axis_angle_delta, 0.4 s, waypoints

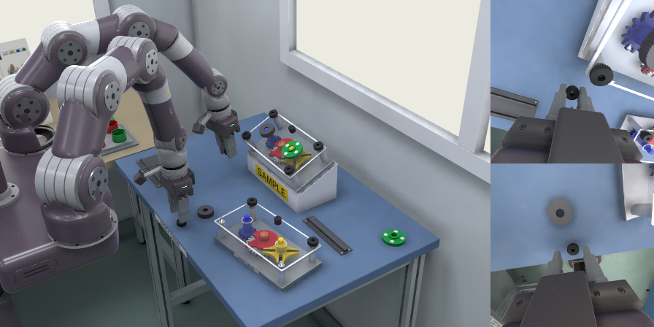R 353 52 43, 1 0 -100, 1 -100 0, 42. L 569 177 92, 14 1 -99, 17 -99 1, 25. Base. Camera -115 -1154 998, 41 74 -54, 86 -51 -4

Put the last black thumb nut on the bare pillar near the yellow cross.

right position: 0.0 -0.3 -2.9
left position: 0.0 0.0 0.0; gripper: 0.0
base: 0.0 0.0 0.0
